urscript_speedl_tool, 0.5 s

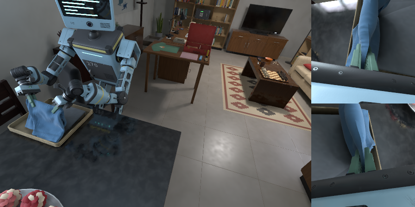R -669 662 770, 44 73 -52, -28 -43 -85, 8. L -530 663 729, -66 73 -17, 28 44 85, 9. Base. Camera 1610, 6 60 80, 100 -10 0

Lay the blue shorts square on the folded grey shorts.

speedl(in_tool([-0.020, -0.078, 0.021, 0.02, -0.01, 0.01]), a=5) # right
rq_move(240) # right
speedl(in_tool([-0.014, 0.078, 0.023, -0.04, 0.00, -0.03]), a=5) # left
rq_move(241) # left
set_base([0.000, 0.000, 0.000])
